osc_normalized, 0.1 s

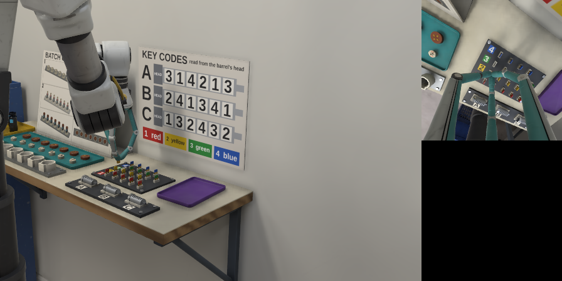R 505 135 55, 0 1 -100, -8 -100 -1, 0, tips 0 -8 199, 4 3 199, -5 3 199. Camera -488 -880 524, 79 55 -28, 58 -82 3

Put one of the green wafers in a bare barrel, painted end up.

[-0.132, -0.002, 0.000, -0.004, 0.001, -0.007, 1.00, 0.000, 0.000, 0.000, 0.000, 0.000, 0.000, 0.000, 0.000, 0.000]
